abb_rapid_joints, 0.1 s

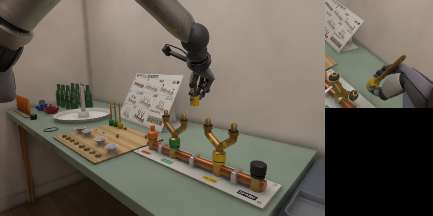R joints 148 35 -21 87 39 -35 -65, 530 -371 216, 1 31 -95, 100 2 2, 19, tips 13 23 104, 20 55 105, 5 55 105, -8 36 47. Torso joints 760. Base. Camera -16 -775 318, 69 70 -20, 71 -71 -1
MoveAbsJ [147.8,34.9,-20.7,86.5,38.7,-35.1,-65.0], vmax, fine, tool0;
g_MoveTo 19.1;
Set_thumb [12.7,23.0,104.2];
Set_index [19.7,54.6,105.3];
Set_middle [5.0,54.7,104.6];
Set_ring [-8.3,35.9,46.8];
Set_torso [760.5];
Set_base [0.0,0.0,0.0];

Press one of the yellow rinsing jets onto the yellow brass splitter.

MoveAbsJ [148.0,40.3,-25.2,80.4,36.2,-40.4,-66.9], vmax, fine, tool0;
g_MoveTo 4.3;
Set_thumb [15.7,51.8,92.2];
Set_index [17.5,38.7,99.3];
Set_middle [4.7,41.7,98.6];
Set_ring [-8.3,35.9,46.7];
Set_base [0.1,0.0,0.0];
